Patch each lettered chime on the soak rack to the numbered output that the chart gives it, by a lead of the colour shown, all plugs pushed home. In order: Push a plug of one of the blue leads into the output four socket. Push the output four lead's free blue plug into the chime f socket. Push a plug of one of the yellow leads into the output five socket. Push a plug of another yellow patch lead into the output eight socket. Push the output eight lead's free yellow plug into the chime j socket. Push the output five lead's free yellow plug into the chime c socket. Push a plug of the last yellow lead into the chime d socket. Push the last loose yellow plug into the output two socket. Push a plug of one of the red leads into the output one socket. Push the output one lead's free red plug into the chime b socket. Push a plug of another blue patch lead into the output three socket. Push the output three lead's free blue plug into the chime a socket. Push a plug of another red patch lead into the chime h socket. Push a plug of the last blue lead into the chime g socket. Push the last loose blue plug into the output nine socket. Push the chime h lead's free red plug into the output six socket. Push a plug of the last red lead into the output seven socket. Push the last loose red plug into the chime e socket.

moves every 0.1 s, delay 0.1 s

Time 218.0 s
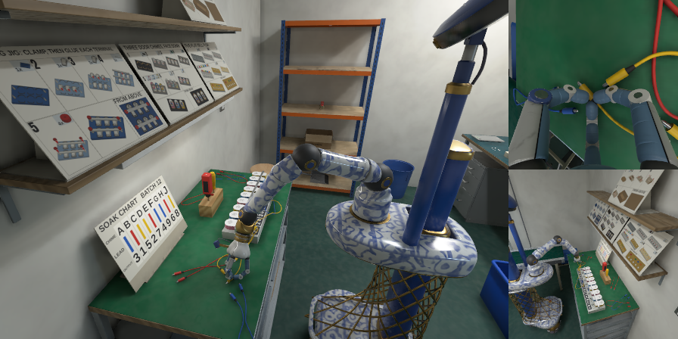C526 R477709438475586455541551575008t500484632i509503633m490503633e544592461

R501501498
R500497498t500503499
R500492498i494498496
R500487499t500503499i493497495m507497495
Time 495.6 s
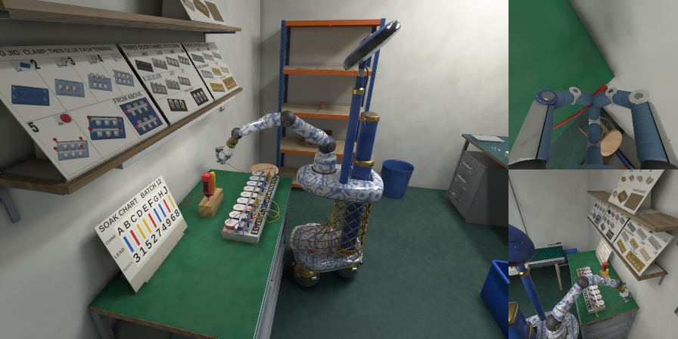C526 R444680661452585521485468594002t500491633i507504629m492506633e550600628

R518462482516485493500t500507496i496498498m509493493
R519465480517484492500t500507495i496497497e522486479
R520468478517483492500
R522471476517483492500t500508495m510492492
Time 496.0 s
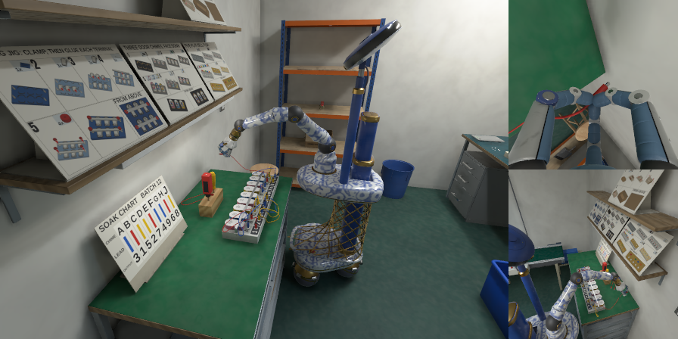C526 R451665653454584530462451579001t500492633i506504629m492507633e560593621

R525475475517484491500
R527478473517484490500
R528482471517485490500
R529485470517485489500
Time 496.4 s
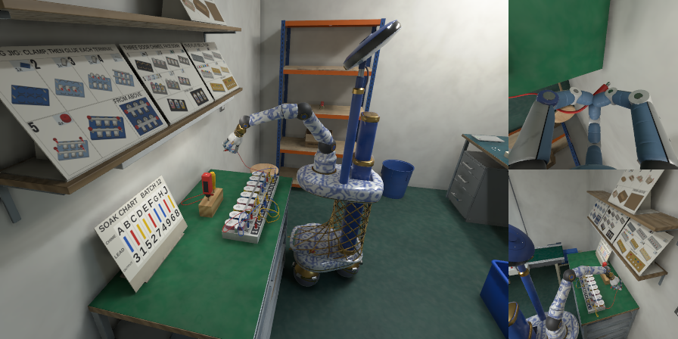C526 R462655643456581538440442554001t500492633i506504629m493507633e571587614

R530488469517485489500
R530491468517485488500
R531493468517485488500
R530496468517485487500
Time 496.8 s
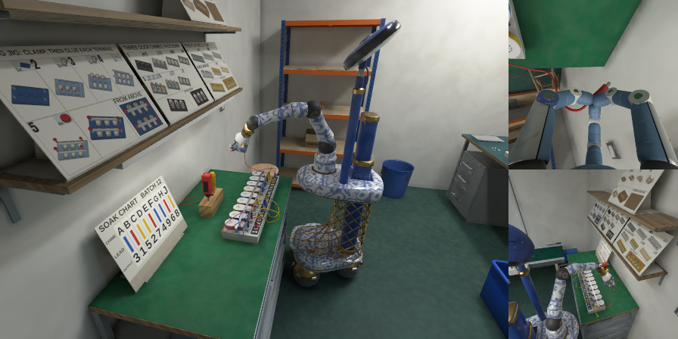C526 R474650630459577548422443525001t500492633i506504629m493507633e580585609

R531497469516485487500
R531500468516486486500
R531502468516487486500
R530503468516487486500e514506483
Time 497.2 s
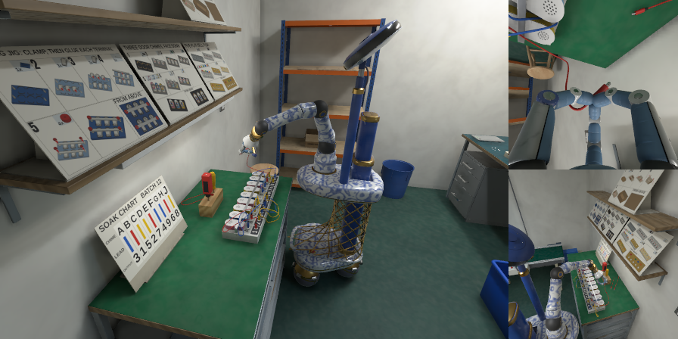C526 R487649617461573556410456495001t500492633i506504629m493507633e588584604

R530505469516487486500
R531508468516487485500
R530511469515487484500
R529513470515487484500
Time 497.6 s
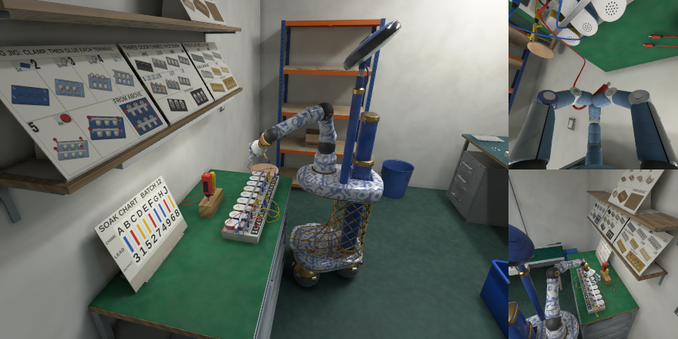C526 R499652605464567565407478470001t500492633i506504629m493507633e593587598

R528516471515488484500
R528519471515489484500t500507495i496498498m508493493
R526523473514489483500i496497497m509492492
R524528475513489483500t500508495i495497497m510492492
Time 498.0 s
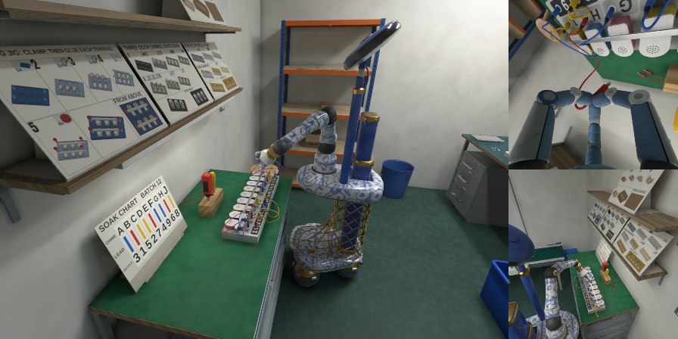C526 R511659593466560572412508452001t500492633i506504629m493507633e595593591

R522534477512491485500t500507496i496497498m509492493
R520539479511493487500t500506496i498498499m507493494
R516542484507495490500i497498499
R511540490504497494500m508493494
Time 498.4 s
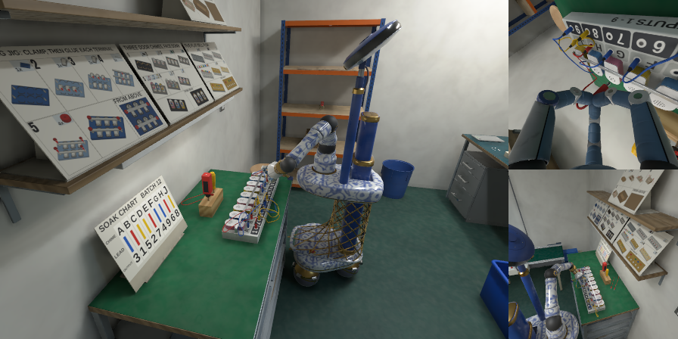C526 R520673583468554578423534446001t500492633i506504630m493507634e594603582

R506532495i497498498m508493493
R503523497
R501514499
R500506500
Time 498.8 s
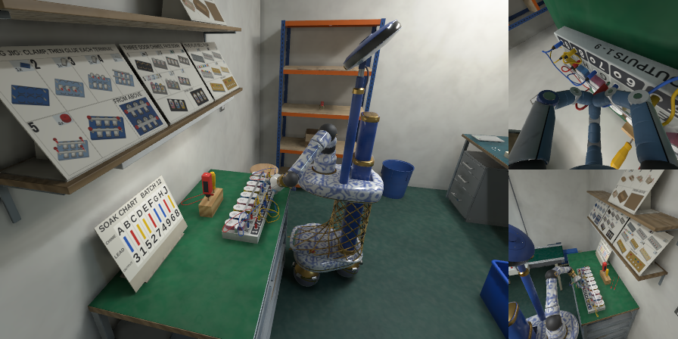C526 R522685581469553579425537445001t500492633i506504630m493507634e593609578

R500502500
hold
hold
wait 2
R499502502
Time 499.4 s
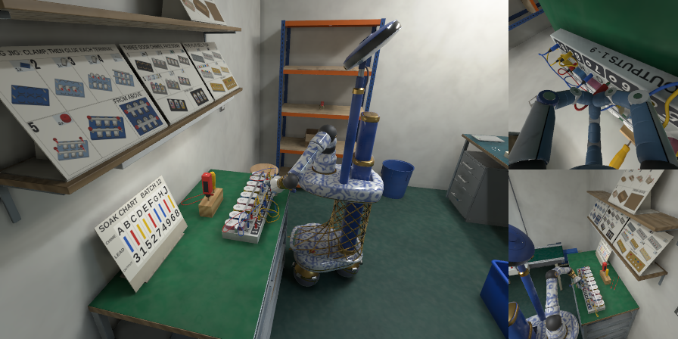C526 R522687581469554578425537445001t500492633i506504630m493507634e593609578

R498505503501499500500
R497507503
R496506503e500505497
R496505503
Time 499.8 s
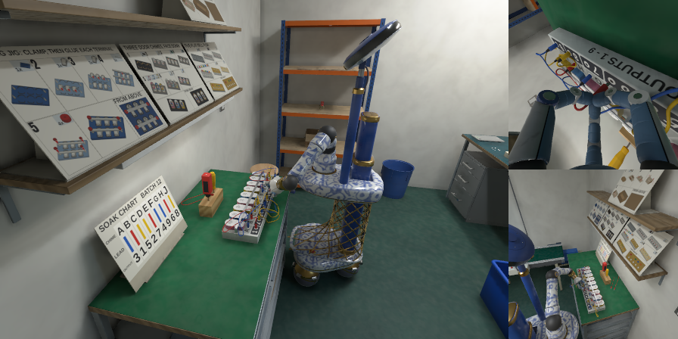C526 R521689582468553579426538445001t500492633i506504630m493507634e592611578

R497503503
R497503502
R497503502
R498503502
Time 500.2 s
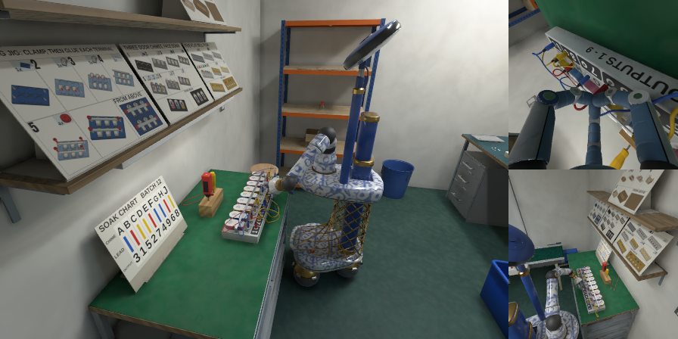C526 R520690583468553579426538445001t500492633i506504630m493507634e592612577

R498503502
R499502501498500499500t500508495i496498498m509492492
R500502500496500498500t500508494i495497497m510492491
R501502499494500497500t500509494
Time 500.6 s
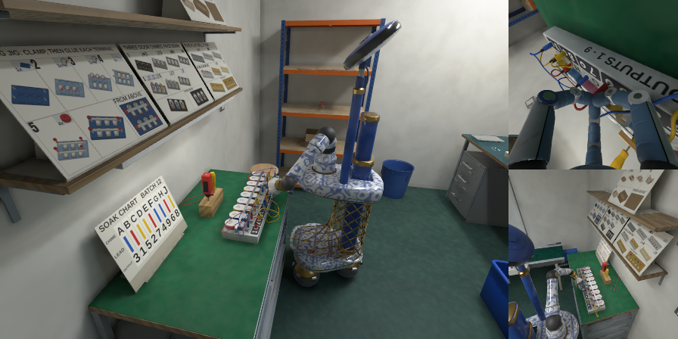C526 R520691583469555577426537444001t500492633i506503630m493506634e591610578

R502502498492500497500
R502502499491500496500
R501501499490500496500
R501502499492500497500
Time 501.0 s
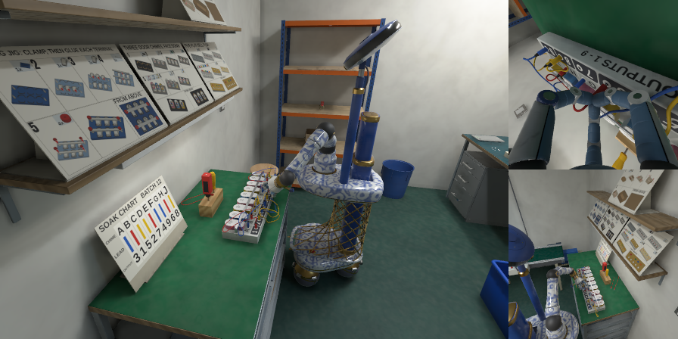C526 R520691583472565570428534439001t500492633i506503630m492506634e590605582

R501502499494500498500
hold
hold
R500502500
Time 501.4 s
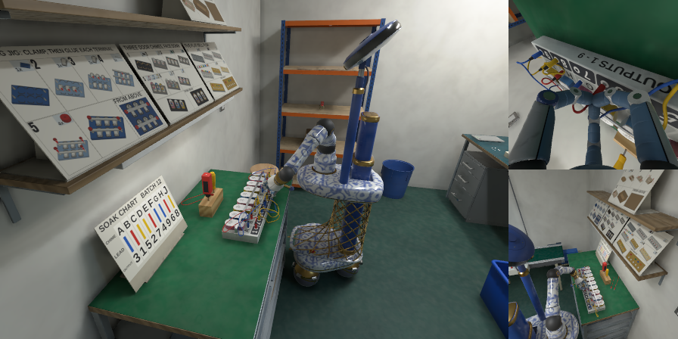C526 R520691582473569567428532438001t500492633i506503630m492506634e590603584

hold
hold
R500503500
R499504501
R499505501
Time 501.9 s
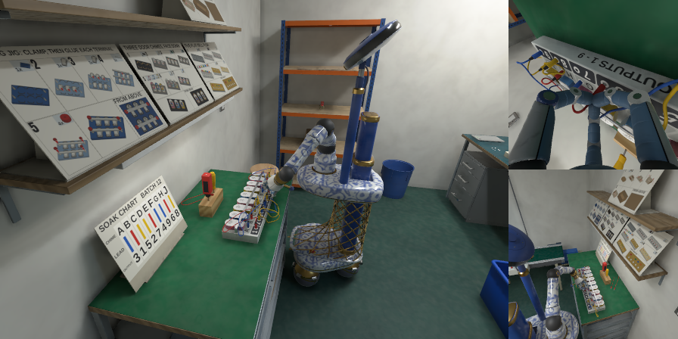C526 R520691583473569567428532438001t500492633i506503630m492506634e590603584

R500506501
R500507500
R500508500
hold
